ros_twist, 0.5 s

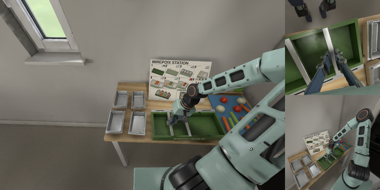R 364 -42 933, 1 24 -97, 0 97 24, 15. Base. Camera 0 134 1578, 67 -1 -74, -1 -100 0

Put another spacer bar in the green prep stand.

twist: {linear: {x: -0.001, y: 0.002, z: -0.015}, angular: {x: -0.33, y: 0.01, z: 0.00}}
gripper: {position: 0.000}
cmd_vel: {linear: {x: 0.000, y: 0.000}, angular: {z: 0.000}}
